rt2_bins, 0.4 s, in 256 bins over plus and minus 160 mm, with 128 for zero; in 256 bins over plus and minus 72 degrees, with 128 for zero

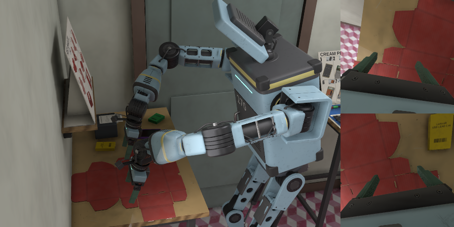R 591 -137 67, 30 7 -95, -5 -100 -9, 104. L 612 120 60, 30 -10 -95, -4 -100 9, 104. Base. Camera 753 1320 1089, -21 -84 -50, -97 24 0

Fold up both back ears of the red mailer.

0 133 127 123 128 128 128 14 128 128 128 128 128 128 14 128 128 128
